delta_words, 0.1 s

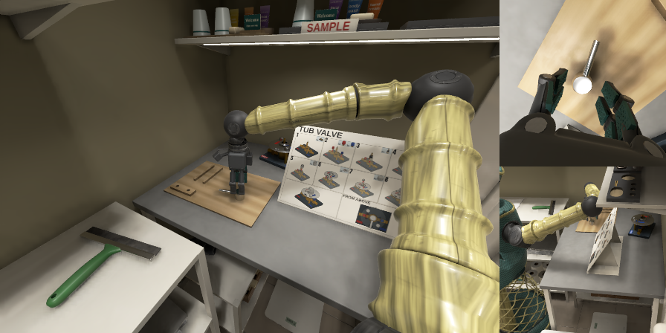R -40 425 577, -1 100 1, 11 0 99, 62. Base. Head -30 31. Camera 496, 0 52 86, 100 0 0

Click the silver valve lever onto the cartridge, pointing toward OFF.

R left 1 down 2 tipaway 0 B500500500
